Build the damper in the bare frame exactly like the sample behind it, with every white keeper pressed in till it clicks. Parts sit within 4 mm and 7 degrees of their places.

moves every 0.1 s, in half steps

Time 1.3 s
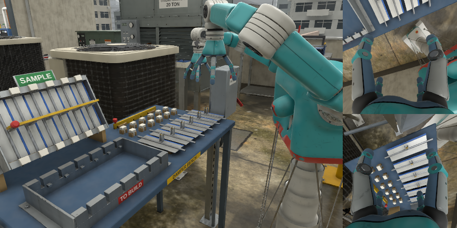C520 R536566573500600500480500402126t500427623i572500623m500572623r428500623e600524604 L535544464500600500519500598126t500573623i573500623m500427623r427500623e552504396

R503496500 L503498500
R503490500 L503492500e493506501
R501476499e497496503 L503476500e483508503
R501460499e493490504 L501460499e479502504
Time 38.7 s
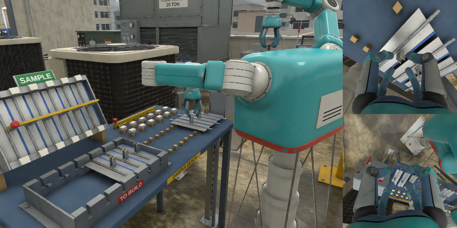C520 R614524546500600500417500444040t500473623i526500623m500526623r474500623e682484566 L524604537500600500418500557040t500527624i526500623m500474623r473500623e483542478

L499526501t500487500i488500500m500512500r512500500
L500522500t500487500i488500500m500512500r512500500
L501510499t500497499i497500499m500503499r503500499
Lt500494497i491500496m500508496r509500496
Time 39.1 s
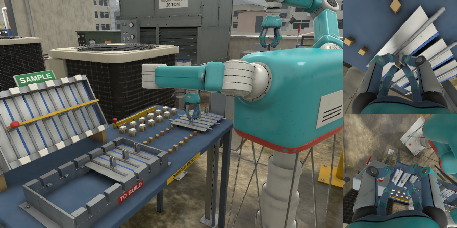C520 R614524546500600500417500444040t500473623i526500623m500526623r474500623e682484566 L524608537500600500418500558019t500515624i517500623m500483623r483500623e483544478

Lt500492496i489500495m500511495r511500495
hold
Li494500498
Li497500499r503500499
Lt500494497
hold
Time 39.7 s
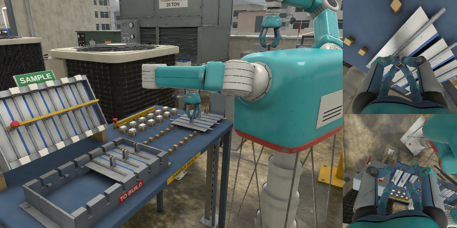C520 R614524546500600500417500444040t500473623i526500623m500526623r474500623e682484566 L524608537500600500418500558013t500513622i510500621m500487622r490500620e483544478

L499494499
L499472499
L501446499
L500420494
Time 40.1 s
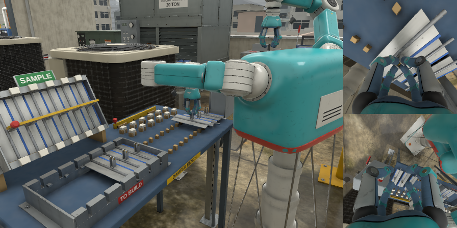C520 R614524546500600500417500444040t500473623i526500623m500526623r474500623e682484566 L524601537500600500418500558013t500513622i511500621m500487622r490500620e483542478

L493406484
L470428456e473454456
L449464427
L437486413499500501500
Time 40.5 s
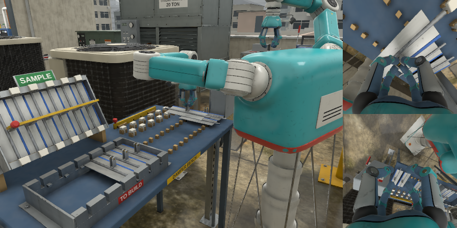C520 R614524546500600500417500444040t500473623i526500623m500526623r474500623e682484566 L515589526500600500418500558013t500513622i511500621m500487622r490500620e477533468

L437494410
L439498411497500503500
L437498410
L437496410496500501500
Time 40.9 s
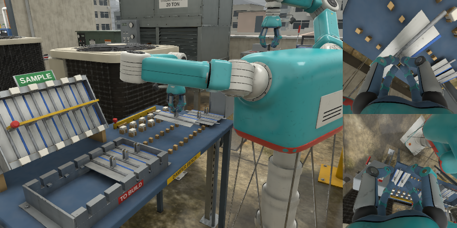C520 R614524546500600500417500444040t500473623i526500623m500526623r474500623e682484566 L501589506499600499418500558013t500513622i511500621m500487622r490500620e470530445

L437496410
L439498411497500503500
L439498411497500503500
L437496413497500503500
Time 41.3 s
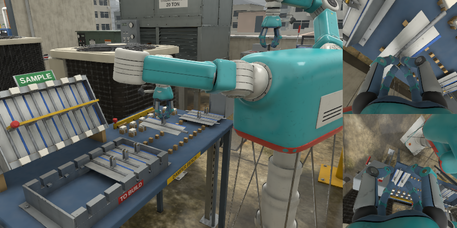C520 R614524546500600500417500444040t500473623i526500623m500526623r474500623e682484566 L489589489497600497418500558013t500513622i511500621m500487622r490500620e471526421

L436496411496500501500i496500498m500508496r501500500
L437496413496500501500
L437496410497500503500
L437496410497500503500
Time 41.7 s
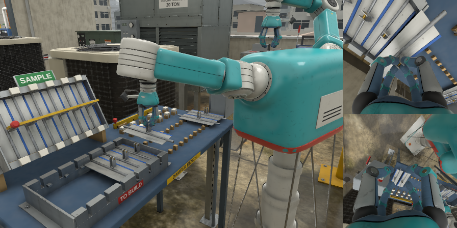C520 R614524546500600500417500444040t500473623i526500623m500526623r474500623e682484566 L474589466496600494418500558013t500513622i510500621m500487622r490500621e478520401

L437496413497500503500
L437498413497500503500
L436498411497500503500
L437496413497500503500
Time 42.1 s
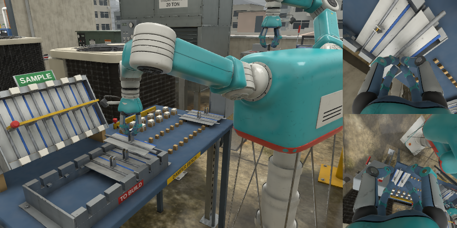C520 R614524546500600500417500444040t500473623i526500623m500526623r474500623e682484566 L460589447494600492418500558013t500513622i510500621m500487622r490500621e488513389

L437496413497500503500e534486466
L437496410
L437498413497500503500
L440502415
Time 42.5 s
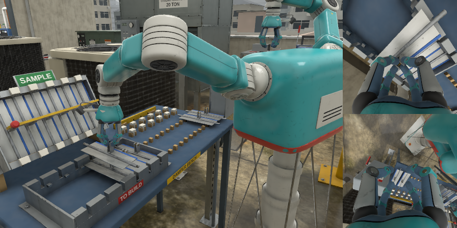C520 R614524546500600500417500444040t500473623i526500623m500526623r474500623e682484566 L446589428493599491418500557013t500513622i510500621m500487622r490500621e494510383

L447508425
L466520452
L484530479
L497522494
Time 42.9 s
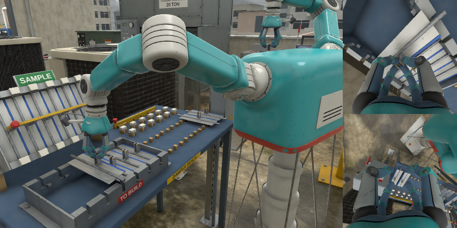C520 R614524546500600500417500444040t500473623i526500623m500526623r474500623e682484566 L440594419493599490418500558013t500513622i510500621m500487622r490500621e494510383

hold
L501496499
Li497500499m501509496r502500499
L500498500
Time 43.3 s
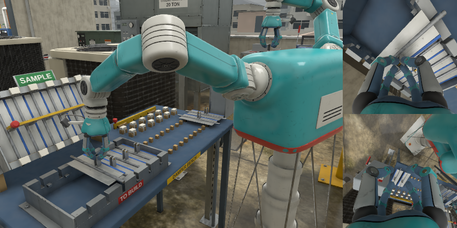C520 R614524546500600500417500444040t500473623i526500623m500526623r474500623e682484566 L439595418493599490418500558013t500513622i510500621m500487622r490500621e494510383

L500508503497498500500
L501518504494498500500
L500524503494500500500
L500526500497500500500
